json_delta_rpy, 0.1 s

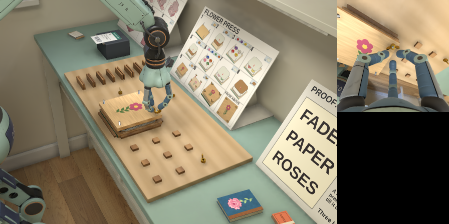R 513 -119 901, -1 0 -100, 14 -99 0, 20, tips 0 -18 147, 16 9 146, -15 9 147. Base. Camera 161 -1090 1632, 31 75 -59, 93 -36 3

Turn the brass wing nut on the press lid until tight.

{"arm": {"position": {"x": 3.0, "y": -0.9, "z": 0.1}, "rotation": {"roll": 0.2, "pitch": -0.3, "yaw": 11.8}}}
